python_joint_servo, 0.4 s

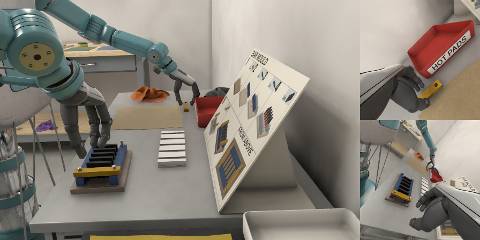R joints 46 81 -63 117 102 -46 -48, 357 -296 152, 0 0 -100, 34 94 0, 30, tips 15 24 125, 21 69 125, 4 69 126. L joints 43 51 -57 74 46 -38 28, 551 384 25, 0 0 -100, -100 2 0, 29, tips 15 -25 124, 21 -69 125, 4 -69 125. Torso joints 372. Base. Camera 527 -821 383, 0 94 -34, 100 -1 -3
right.servo_j([0.802, 1.422, -1.091, 2.047, 1.783, -0.807, -0.844])
right.gripper.move(0.030)
right.move_thumb(0.015, 0.024, 0.125)
right.move_index(0.021, 0.069, 0.125)
right.move_middle(0.004, 0.069, 0.126)
left.servo_j([0.754, 0.886, -1.003, 1.294, 0.803, -0.666, 0.487])
left.gripper.move(0.029)
left.move_thumb(0.015, -0.025, 0.124)
left.move_index(0.021, -0.069, 0.125)
left.move_middle(0.004, -0.069, 0.125)
torso.move(0.372)
base.move(0.000, 0.000, 0.000)

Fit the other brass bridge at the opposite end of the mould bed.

right.move_index(0.021, 0.070, 0.125)
right.move_middle(0.004, 0.069, 0.125)
left.servo_j([0.744, 0.873, -1.004, 1.267, 0.809, -0.637, 0.476])
left.gripper.move(0.030)
left.move_thumb(0.015, -0.024, 0.124)
left.move_middle(0.004, -0.070, 0.126)
